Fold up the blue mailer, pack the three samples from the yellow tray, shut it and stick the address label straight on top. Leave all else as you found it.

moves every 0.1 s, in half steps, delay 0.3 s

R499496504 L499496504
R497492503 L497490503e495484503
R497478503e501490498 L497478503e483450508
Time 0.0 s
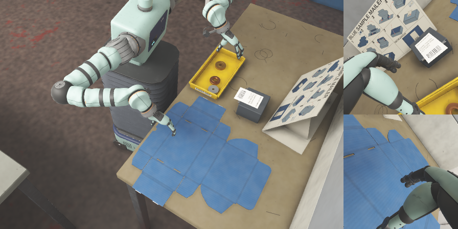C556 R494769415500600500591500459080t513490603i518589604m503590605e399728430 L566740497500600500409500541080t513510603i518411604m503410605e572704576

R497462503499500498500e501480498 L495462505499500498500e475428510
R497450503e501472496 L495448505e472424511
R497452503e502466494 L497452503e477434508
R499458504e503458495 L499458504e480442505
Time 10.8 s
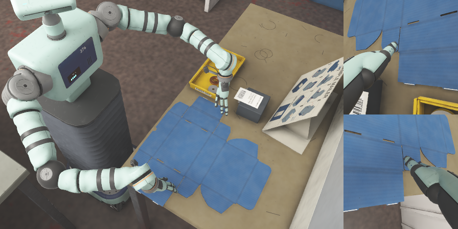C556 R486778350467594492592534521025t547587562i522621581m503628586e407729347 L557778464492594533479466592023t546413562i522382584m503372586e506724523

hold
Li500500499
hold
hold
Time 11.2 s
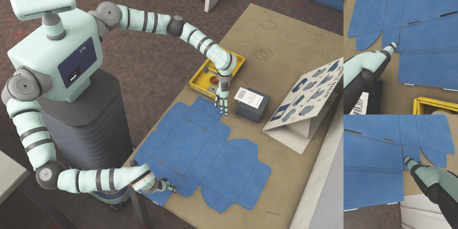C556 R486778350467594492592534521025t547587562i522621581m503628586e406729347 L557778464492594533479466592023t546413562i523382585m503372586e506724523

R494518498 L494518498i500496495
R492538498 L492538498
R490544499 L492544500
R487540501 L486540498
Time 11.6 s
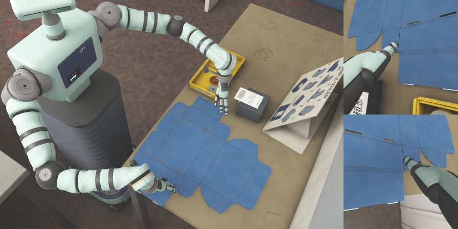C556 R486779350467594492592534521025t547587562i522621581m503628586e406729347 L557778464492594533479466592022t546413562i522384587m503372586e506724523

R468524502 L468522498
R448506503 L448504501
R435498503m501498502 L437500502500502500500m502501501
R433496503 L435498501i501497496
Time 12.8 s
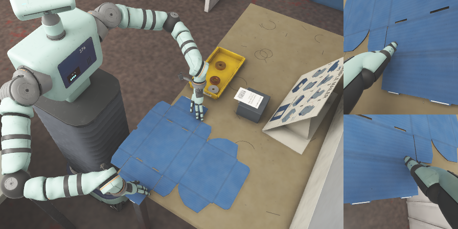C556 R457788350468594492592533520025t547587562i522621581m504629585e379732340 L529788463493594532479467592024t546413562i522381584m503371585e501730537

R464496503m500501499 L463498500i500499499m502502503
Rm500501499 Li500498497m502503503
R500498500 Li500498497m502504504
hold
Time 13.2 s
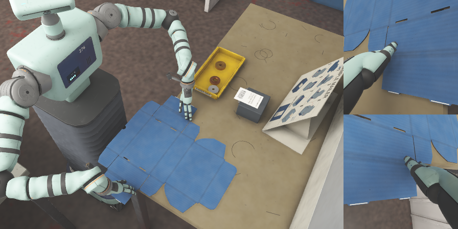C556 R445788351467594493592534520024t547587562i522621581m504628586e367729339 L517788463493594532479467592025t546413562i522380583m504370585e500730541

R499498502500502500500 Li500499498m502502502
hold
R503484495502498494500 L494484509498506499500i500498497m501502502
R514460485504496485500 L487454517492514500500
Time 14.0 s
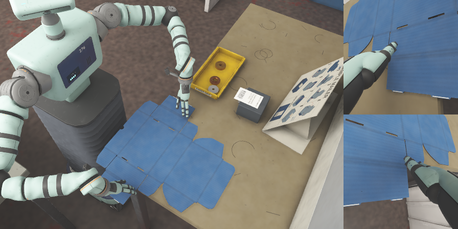C556 R447783348474597495594526522024t547587562i522621581m504628586e365727339 L515782464495596528486472595023t546413562i522381584m505373588e499727544

R544528466511492466500 L399506500478530505500
R546534473513492468500 L399508500478528506500
R549536480514492471500 L400514496480528507500
R549538486518492472500 L402524488481526507500
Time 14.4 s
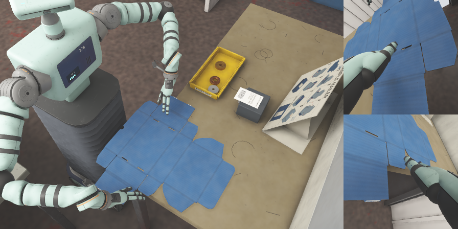C556 R457786341498600501596501529024t547587562i522621581m504628586e364734341 L494781465497599514508486599024t546413562i522381583m504371586e494727553

R550542493520492472500 L406534481481522509500e466566495
R551544495520492472500 L410538474482520512500
R540532498514494479500 L433544478487514509500
R520514503507496489500 L470548490492508506500
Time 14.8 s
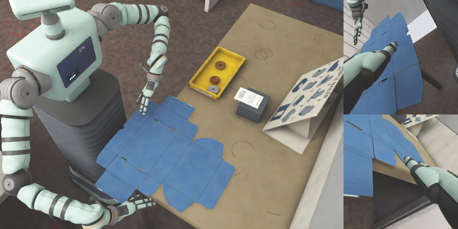C556 R469795336519597515591477534024t547587562i522621581m504628586e372746347 L473786462494600499528502596024t546413562i522381583m504371586e488735557

L492548498495506503500
L499548502496506501500
R512498516498496499500 L501538502496504501500
R542502538501488496500
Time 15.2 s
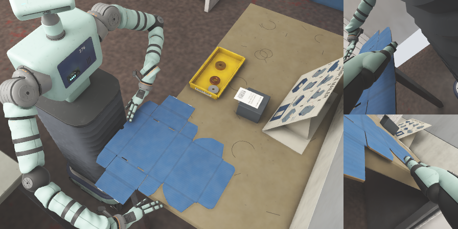C556 R476801336530592525586462535024t547587562i522621581m504628586e384753353 L462796458488599492537512592024t546413562i522381583m504371586e481747555

R562504556501482496500 L500502500
R567502561499480496500
R566500563497478495500 Lm500502502
R564498563493478494500 Li501499498m500502502
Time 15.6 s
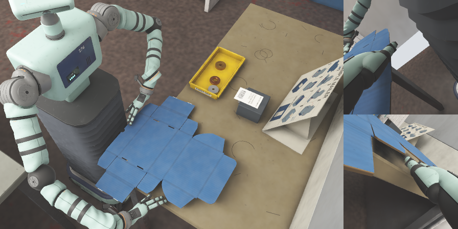C556 R482801342530591527583461540024t547587562i522621581m504628586e389753355 L462803458487599490539515591025t546413562i522381583m503370585e479750554

R549496550493484496500
R520494524496492499500 Li500498497
hold
hold
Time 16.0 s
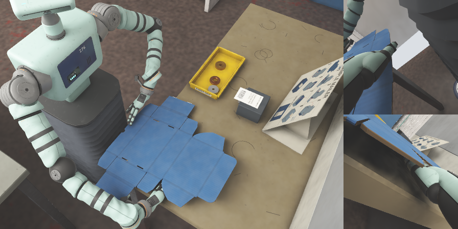C556 R496802355529591529574459554024t547587562i522621581m504628586e406751361 L462803458487599490539514591024t546413562i522381583m504372586e479750554

Lm499500500
hold
L499498502
Lm500499500
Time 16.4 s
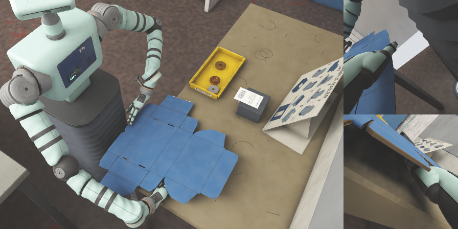C556 R498802357529591529573460556024t547587562i522621581m504628586e410750362 L462803458487599490539514591024t546413562i522381583m504372586e479750554

hold
hold
R498496501 Lm500501501
L501476496499498502500m500502502
L506434491499494504500
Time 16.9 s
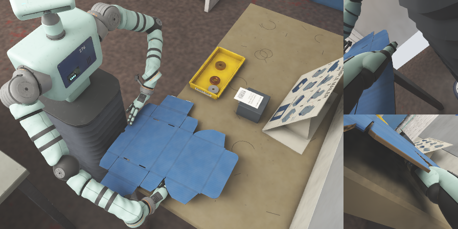C556 R498802357529591529573460555024t547587562i522621581m504628586e410750362 L462803458487599490539514591024t546413562i522381583m504371585e479750554

L528426481497494505500m500500499
L560452462494500507500e537482470
L584476450494504507500i501498497e538496452
L591486448494504507500m500499499
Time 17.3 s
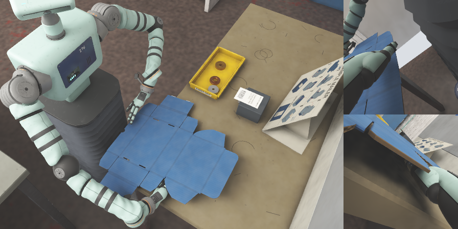C556 R498802357529591529573460555024t547587562i522621581m504628586e410750362 L463797457486598489536515592024t546413562i522381583m504372587e481747554

Ri500500501 L588496451493504504500
L580510455493504502500
L567528466494506498500
Rm500499501 L549544478497506495500
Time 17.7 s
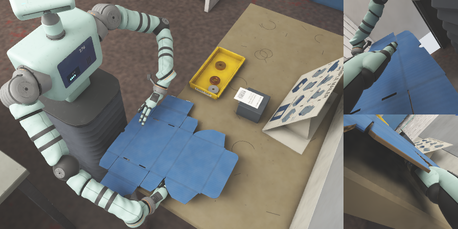C556 R498802357529591529573460555024t547587562i522621581m504628586e410750362 L479790447480597486537521591024t546413562i522381583m504372586e489745545

L530552489
L511554497499500496500
R503486511500498500500t499500500i500498502m500501500 L502542501
R514468524499492502500m500501499 L498526501i499501501m497505506
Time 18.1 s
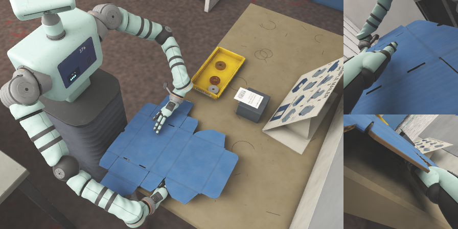C556 R498802357529591529573460555024t547587562i522621582m504628586e409750362 L494796439479596483541525588024t546413562i523381583m504371585e492749534

R521456530502486507500t501500500i500499500 Li498504504m496507510
R521454530509486515500 L496516501509500496500i498504505m496509512
R507458529508486517500i500502497 Li498505505m495510514
R477470531504484516500 Li498506506m495513516
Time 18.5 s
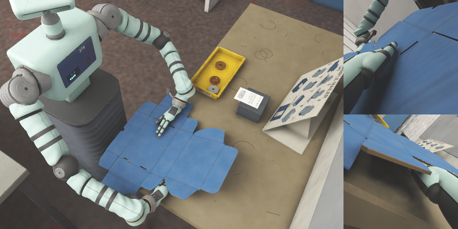C556 R499799359527591530571460557023t545587562i522619584m504629586e411749362 L497802438479595479541529587030t546413562i524376576m507364576e489753531

R456482532501484511500 Li498506507m495514518
R448490532500482506500 Li498507507m494512515
R448492532499480502500 Li498507506m494512514
R450490532497484497500e451514481 Li497507506m493513515
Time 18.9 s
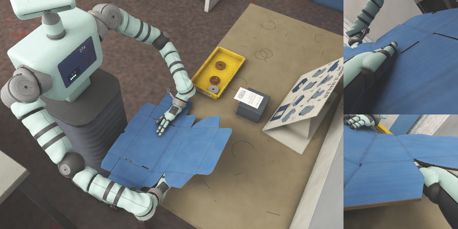C556 R500792365516592537569463562024t546587563i522619582m504629585e414745362 L497802438478595477541531586031t546413562i523375576m506363575e489753532

R450498532495490495500t505499499 Li497507505m493513514
R448508532494494490500 Li497508507m493514515
R455516527492494483500t508497500 Li497507507m492517517
R470520519490494477500t509496501 Li497507508
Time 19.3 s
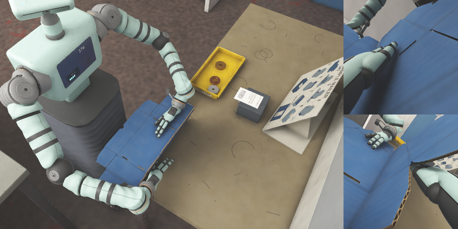C556 R488790372508593537561466572022t542589562i522620581m504629585e404749358 L496803438479595478542529586028t546413562i524377578m506366579e489753531

R485516510489496478500t509496501
R495508505495498488500t509496501 Li497507508m492517516
Rt508496501 Lm492517517
Rt509495501 Li497507509m492518517
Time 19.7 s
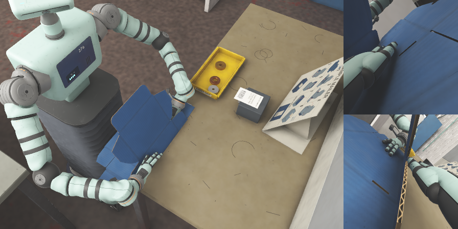C556 R479793378517593532555464576022t543589561i522620581m504629585e391756358 L496803438479595478542529586027t546413562i523378578m505367580e489753531

Rt509495502 Lm492520519
Rt507496502 Li497508509m492519518
Rt509496502 Li497507508m492520518
Li498508508m492521519
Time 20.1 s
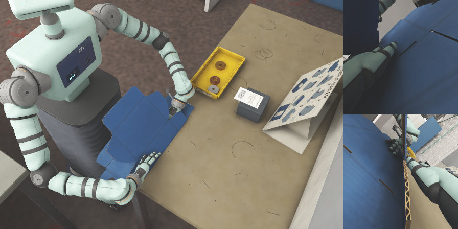C556 R479794378521593530553463577023t544589561i522620581m504629585e389757359 L496803438479595478543529586027t546413562i523378578m505367581e489753531

Rt508496502 Li498508509m492522519
Rt509495502
Rt510495502 Li498509509m492523519
hold
Lm492523519
Rt511494501
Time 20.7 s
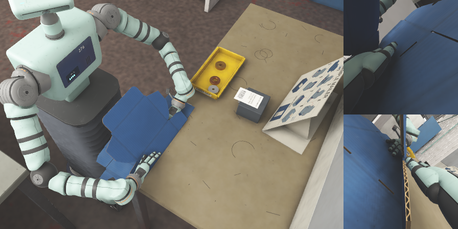C556 R479794378521593530553463576023t544588562i522620581m504629585e389757359 L496802438479595478543530585027t546413562i522379580m504369582e489753531

Lm491523519
Li498508509
Rt512494501 Lm491524520
Rt514493500
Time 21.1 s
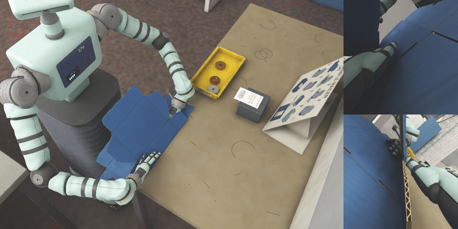C556 R479794378521593530553463576024t545588562i522620581m504629585e389757359 L496802438479595477543530585026t546413562i522379581m504369583e489753531

R498502499497498497500 Li498507508m492526521
Rt511495501 Li498508508
Rt510495501 Lm491527521
Li498508508
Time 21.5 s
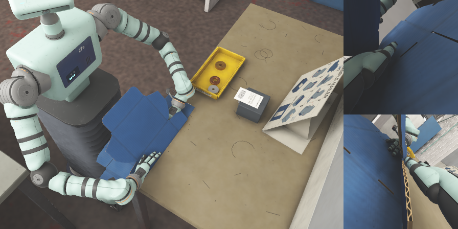C556 R479794378521593530553463576025t546587562i522620581m504629585e389757358 L496802438479595477543530585026t546413562i522379581m504369583e489753531

R505498495501498504500 Li498508507
R515488490508500517500t509495501 Lm492527521
R530482481511502522500t506497501 Lm492528521
R547482471509504519500t501499500
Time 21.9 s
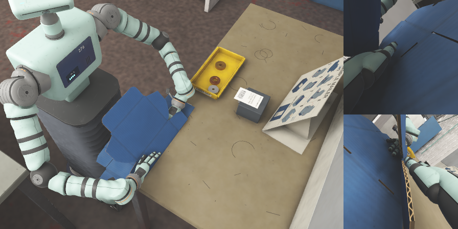C556 R479794378521593530553463577025t546586562i522620581m504629585e389757358 L496802438479595477543530585025t546413562i522380582m504370584e489753531

R556490467507506514500t497502500 Li499508507
R556500467504512509500t496502500 Lm492528521
R535504453499514504500t496503500 Li499507507m492529521
R498504429492510500500t497503500
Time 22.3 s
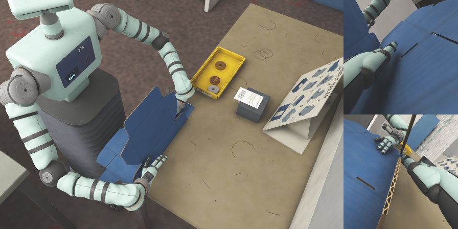C556 R485791373508592538560465573028t553583563i522620581m504629585e400751357 L495802437479595477543530585025t546413562i522380582m503370584e489753531

R470502411488508499500t497502500
R458502408485506500500
R448502416484510500500 Lm493530521
R436500429480516499500t500500499
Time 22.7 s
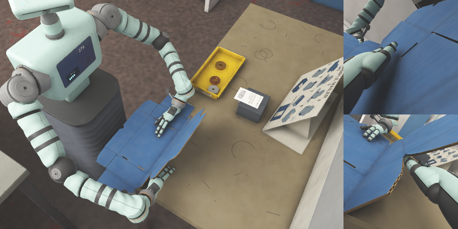C556 R489792361508593535566468568025t549586563i522620581m504629585e409745358 L496802437479595477543530585025t546413562i522380582m503370584e489753531

R434512462480522497500t500500499
R443534505483526495500
R462534525487522494500
R485514517t500500501
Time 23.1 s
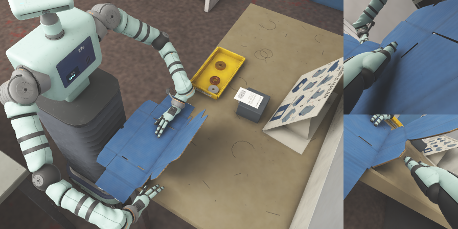C556 R478792344511597524571476566024t547587563i522620581m504629585e397745351 L496802437479595477543530585024t546413562i522381582m504371585e489753531

Rt502499500
R503500503500500500500t502500500
Rt500501500 Li500506506
Lm493530521
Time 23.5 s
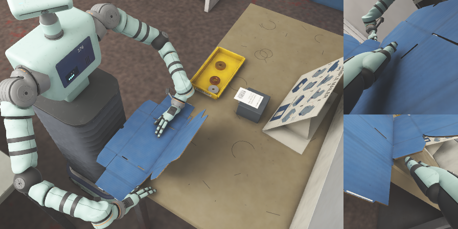C556 R469798345517598512579479557024t546587562i522620581m504629585e379751351 L495802437479595477542530585024t546413562i522381583m503371585e489753531

Li499505506
R490492508e484492492 Li499505505
R466480518499498504500t499500500
R448470525497498505500t501499500
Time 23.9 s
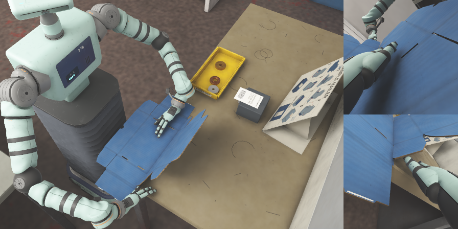C556 R469798346517598512579479557024t547587562i522620581m504629585e379751351 L495802437479595477542530585024t546413562i522381583m504371585e489753531

R442468530497496505500t501499500 Li499504505
R445468535497496505500t502499500 Li500504504
R452468541498496506500t501500500 Li500504504
R466470549498494506500
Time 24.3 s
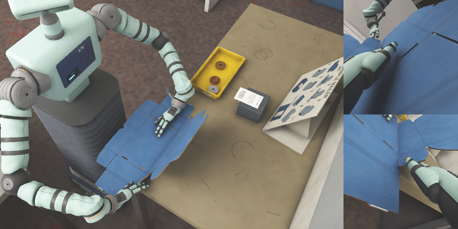C556 R460794349515598510579482558024t545587562i522620581m504629585e370748349 L496802437479595477543531585024t546413562i522381583m504371585e489753531

R484472560498494506500i502500500
R503476565496496507500 Li500503503
R519482567496500507500i502500500 Li500503502m493531521
R535488563496504507500m500499501 Li500503502
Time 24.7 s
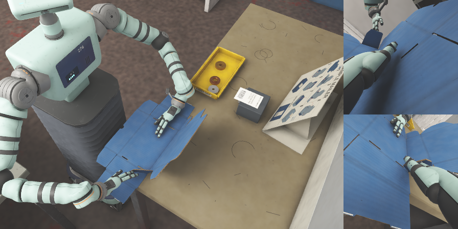C556 R451787359511599508578487561024t547587562i521620581m504629585e359743347 L495802437479595477542531585024t546413562i522381583m504371585e489753531

R549496557495508509500 Li500503501
R561506543494510509500i499501500m501500501
R567514528494510509500m501500501
R554512514497506505500m500501500 Li500504503
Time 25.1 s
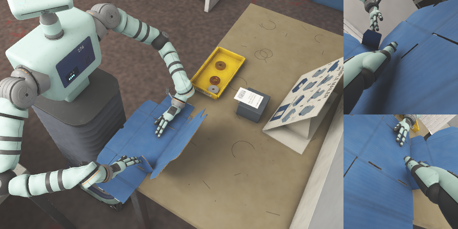C556 R455784373505600504580493560024t547587562i523620581m503628586e363742345 L495801437479595477542530585024t546413562i522381583m504371585e489753531

R528504505m500501499 Li500503502
R508500502m499500500
Rm499498502e499508504
Rm499502498 Li499502502m493532522
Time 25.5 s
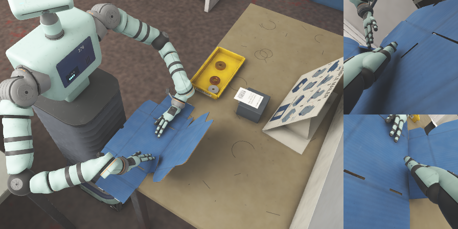C556 R466787378500600500583500555025t547587562i522621581m504628587e377745347 L496802437479595477542530585024t546413562i523381581m504371585e489753531

Li499502503
Rm500504495 Li500501502
Rm499502496 Li500503504
Rm499502496 Li500503504
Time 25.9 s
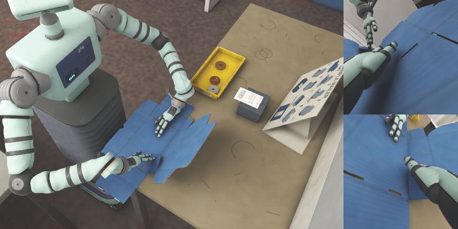C556 R466787378501600500583499555024t547587562i522621581m504627588e378746347 L495802437479595477542530585024t546413562i522381581m504370585e489753531

Rm499502496
Rm500502496
Rm500502495 Li499504504
Li499504505
R506500500m499500498
R508500500m499502496 Li499503504
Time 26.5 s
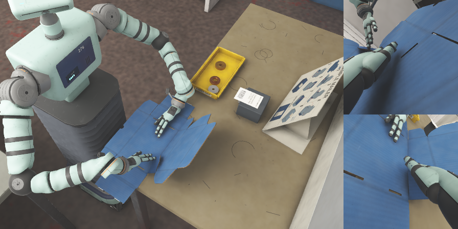C556 R467787378501600500583499555025t547587562i522621581m504628587e378746347 L496802437479595477542530585025t546413562i522381582m504371585e489753531

R506500502m499500499 Li500502503
Li500502502
Rm500500501 Li500502502
R499498502m500500502 Li500503503
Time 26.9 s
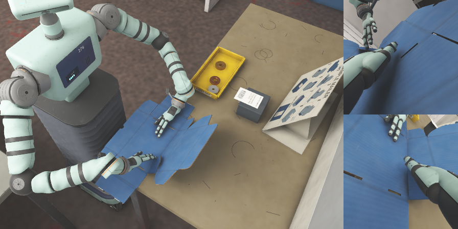C556 R467787378501600500583499556025t547587562i522621581m504630582e379747348 L496802438479595477542530585025t546413562i522380582m504371585e489753531

R476490512502500501500m500499502 Li500501502
R446480523504500501500m500499502
R431468527506500502500m500499502
R431456525508500500500m500499502 Li499501501
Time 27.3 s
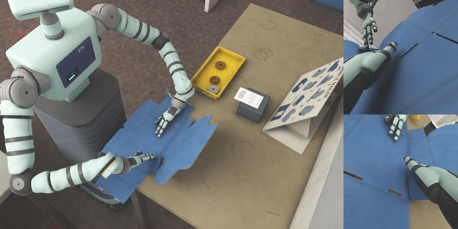C556 R467787378501600500583499555026t547587562i522621581m503630582e378747348 L496802437479595477542530585025t546413562i522380583m504371585e489753531

R437446518508500500500 Li499500500
R443440514508500500500e443458487 Li500501501
R434462493514498495500e417462501 Li500501501
R422494467521498491500e384466517
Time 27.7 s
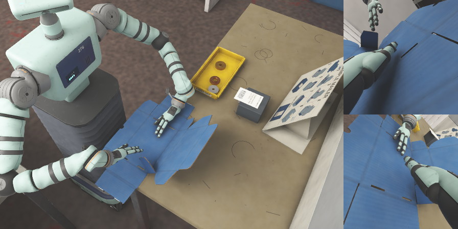C556 R451779383502600505583496555025t547587562i522621581m503629585e366742345 L496802437479595477542530585025t546413562i522379582m504370585e489753531

R412518456524500488500e375474535
R412528458523500485500e385488550 Li500502501
R417544470521498485500
R424560482519496484500 Li500502501
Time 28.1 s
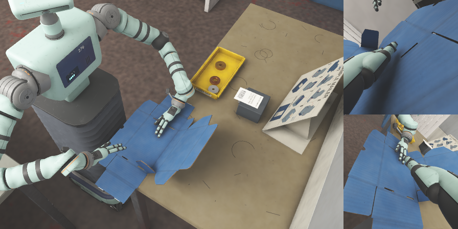C556 R435774380507598517583485554025t547587562i522621581m503629586e347734345 L496802437479595477542530585025t546413562i522379581m504370585e489753531

R429568487519496484500
R432572490519496484500 Li500501500
R447582496518496486500 Li500500501
R467592506520498487500 Li500499500
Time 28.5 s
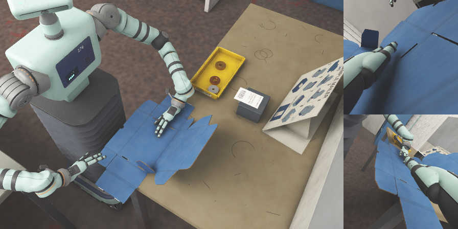C556 R417785375519593532578466552025t547587562i522621581m503629586e325736358 L495802438479595477542530585025t546413562i522380581m503370585e489753531

R490592522520500489500
R511584538517502490500 Li500503503
R532554558512502495500 Li500502502
R546522576506502500500 Li500501501
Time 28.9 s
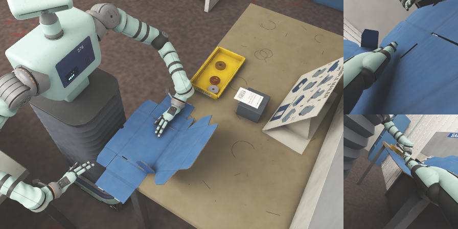C556 R407803376529584546572449547025t547587562i522621581m503629586e321748372 L495802438479595477542530586025t546413562i522379581m503370585e489753531

R552506586 Li500501502
R553500589501502502500
R555496587503502503500 Li500501501
R554494585
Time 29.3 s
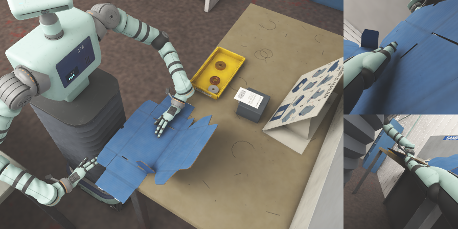C556 R414813390533578552571443541025t547587562i522621581m503629586e326760380 L495802438479595477542530585025t546413562i522380581m503370585e489753531

R541478563502500501500 Lm494532522
R526456536
R517442513497498503500 Li500501502
R516438500492496506500
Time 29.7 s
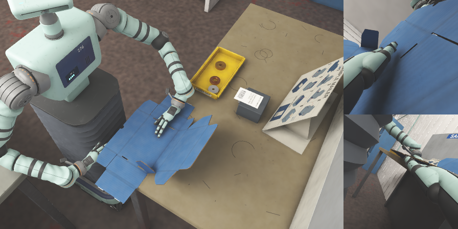C556 R424813407532578553572443540025t547587562i522621581m503629586e330766387 L495802438479595477542530585025t546413562i522379581m503370585e489753531

R520440489487494509500m501502497
R525442478485494510500m501503496 Li500502502m495532522
R531448471482492512500m501504496 Li500503503
R536456466478492511500
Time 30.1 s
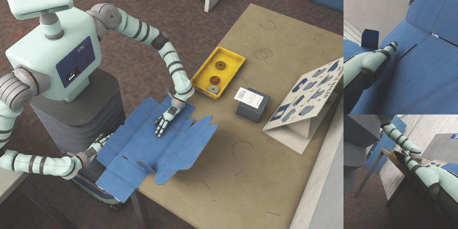C556 R428801411528581551573447544023t547587562i522621581m503626589e330764383 L496802438479595477542530586025t546413562i522379581m503370585e489753531

R541466463478492511500m500504496 Li501500500m497532522
R545476462481492509500m498503496 Li501501500
R550488461480492507500m497505493
R550500461480492505500m496505493 Lm499532522
